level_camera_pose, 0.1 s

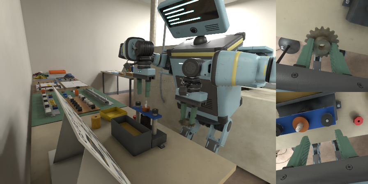R 29 169 668, 1 100 0, -60 0 80, 50. L 207 242 538, -2 100 1, -60 -2 80, 32. Base. Camera 369, 0 24 97, 100 -2 0
R507542417501600500440500580050 L552561385498600501440498580032 B500500500

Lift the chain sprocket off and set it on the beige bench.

R510544406500600500440500580050 L555575383498600501440499580023
